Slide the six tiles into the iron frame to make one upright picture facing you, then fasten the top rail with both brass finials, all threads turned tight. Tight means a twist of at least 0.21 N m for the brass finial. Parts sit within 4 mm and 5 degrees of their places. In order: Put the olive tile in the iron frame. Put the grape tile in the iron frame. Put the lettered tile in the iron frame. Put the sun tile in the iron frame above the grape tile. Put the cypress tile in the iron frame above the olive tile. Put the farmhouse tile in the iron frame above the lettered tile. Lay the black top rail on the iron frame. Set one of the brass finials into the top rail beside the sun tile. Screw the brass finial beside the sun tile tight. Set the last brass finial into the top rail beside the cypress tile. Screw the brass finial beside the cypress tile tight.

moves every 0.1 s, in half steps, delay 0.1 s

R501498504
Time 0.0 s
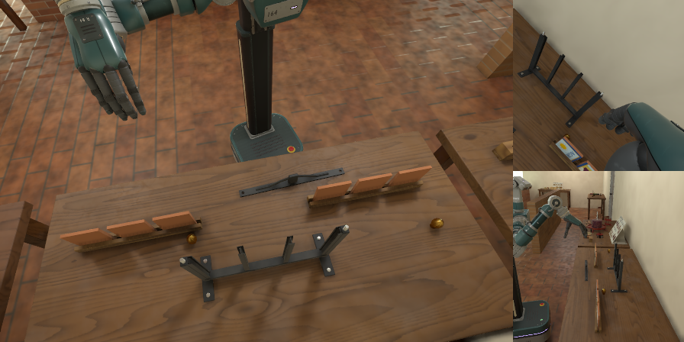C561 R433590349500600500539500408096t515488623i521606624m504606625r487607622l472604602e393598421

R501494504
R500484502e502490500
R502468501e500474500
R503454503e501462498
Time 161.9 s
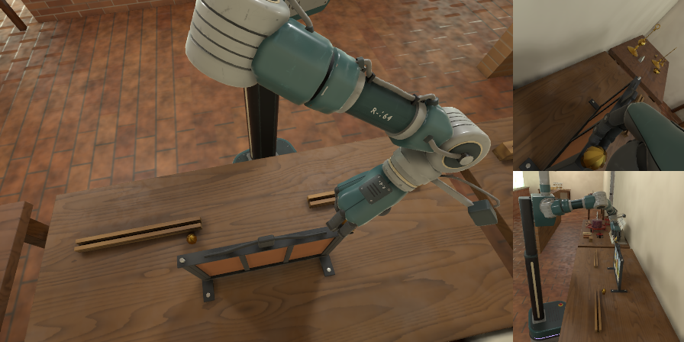C561 R539626291500600500413500450029t515523624i524567625m506568626r490543556l478542551e488545322

R501500504500388500500i499502500m500502499r500499503l501497503
R501500506500388500500m500501499r500498507l500498505
R501498504500388500500r500500504e391520509
R501498504502388500500r500500502l500500503
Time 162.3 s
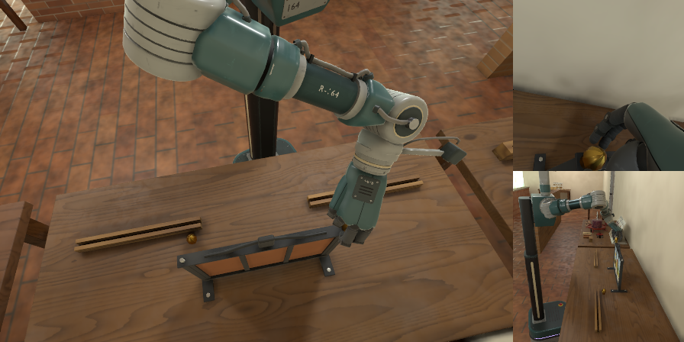C561 R539626291499600500484500401032t515523624i523569625m506571625r490541561l478539555e465544323

R501500504501390498500r500500502
R500500502500398498500l501500502
R499500504500408498500r500500502e445502519
R500500502502418500500r500500502l500500502
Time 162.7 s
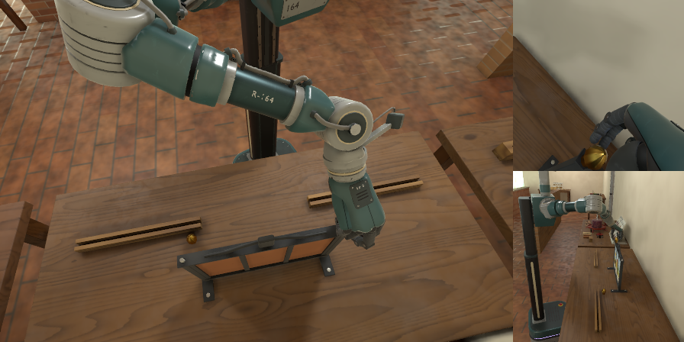C561 R539626291499600500548500413032t515523624i523569625m506570625r490541564l479539557e451547326

R500498502501428498500
R500498500501436498500r500499501l500500501
R498498500500440498500r500499501e484524502
R500500500500440500500
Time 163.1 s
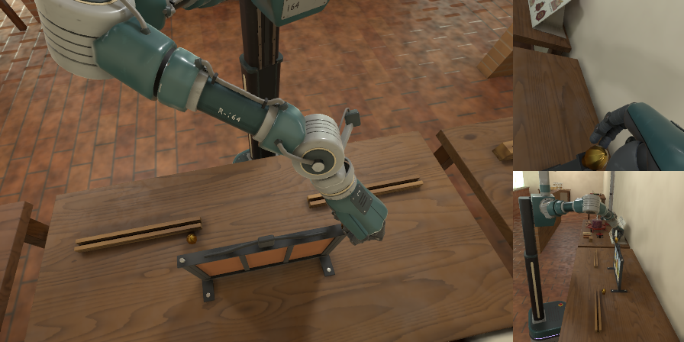C561 R539626291500600500588500453032t515523624i523569625m506570625r490541566l478539559e445547329

R500500502500436500500
R501500504500434500500
R501500504500426500500
R501500504500414500500
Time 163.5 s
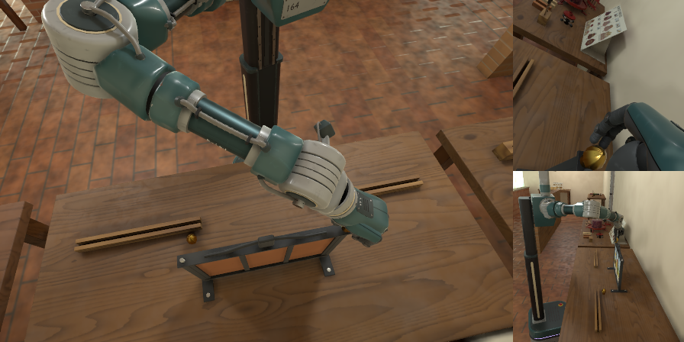C561 R539626291500600500599500489032t515523624i523569625m506570625r490540566l479539560e445554328

R501498504502402500500e564538475
R501498504502394500500
R501498504500388500500e603520474
R499500504500386500500
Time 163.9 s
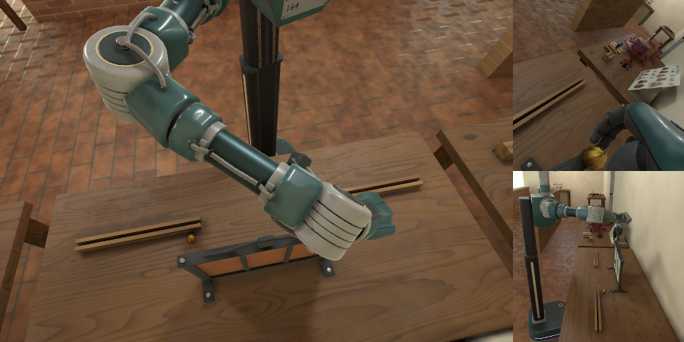C561 R538626291500600500586499551032t515523624i523570625m506570625r490540566l479539560e456562323

R499498502500386502500
R500498502500386502500e624502495
R500498502499386502500
R500496502497386503500
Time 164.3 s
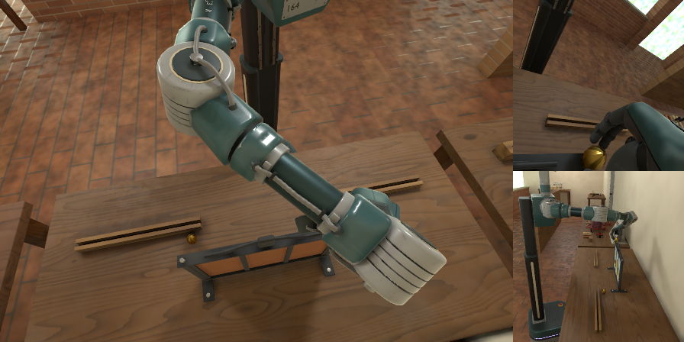C561 R538626291501600501524498597032t515523624i523570625m506570625r490540566l479539560e478564320

R499498502499390502500
R498498500499404502500e560490509
R498498500497426503500
R498498500497456503500
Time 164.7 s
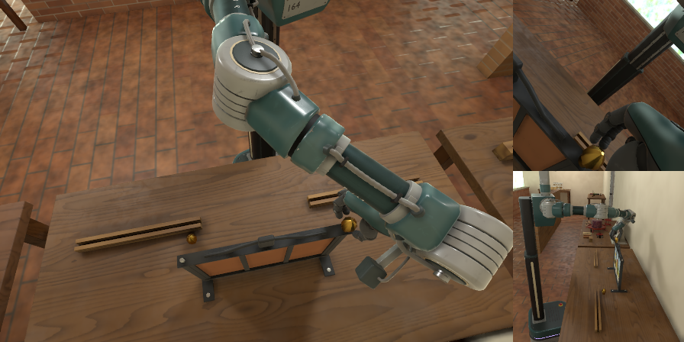C561 R539626291502600502452499588032t515523624i523570625m506570625r490540566l479539560e493563321

hold
R500498500499498502500
R500498502
hold
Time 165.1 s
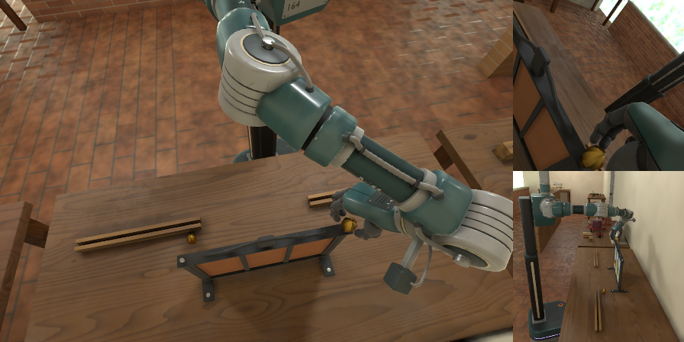C561 R538626291500600501436499577032t515523624i523570625m506570625r490540566l479539560e495562322

hold
hold
R499500504
hold
hold
